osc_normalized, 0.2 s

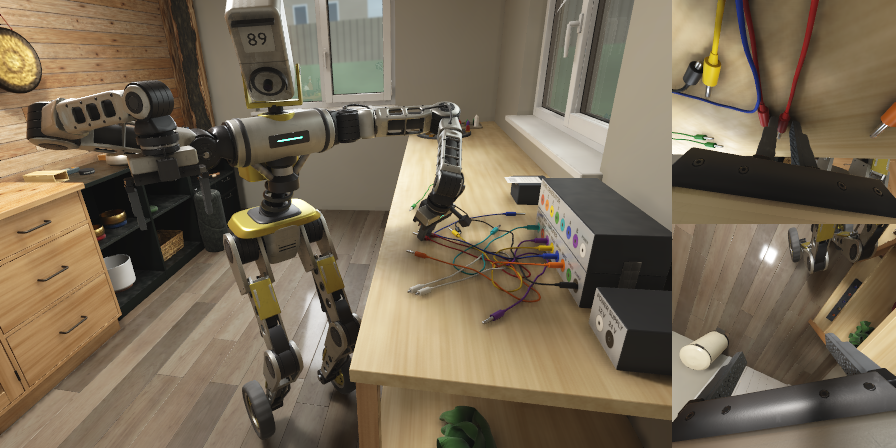R 314 -344 260, 0 0 -100, 0 100 0, 110. L 296 319 19, -47 9 -88, 5 -99 -13, 18. Base. Camera 1064 -433 507, -80 47 -38, 53 85 -6

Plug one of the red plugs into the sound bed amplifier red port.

[0.000, 0.000, 0.000, 0.000, 0.000, 0.000, -1.00, 0.010, 0.013, -0.014, -0.160, -0.015, 0.000, 0.68, 0.000, 0.000, 0.000]
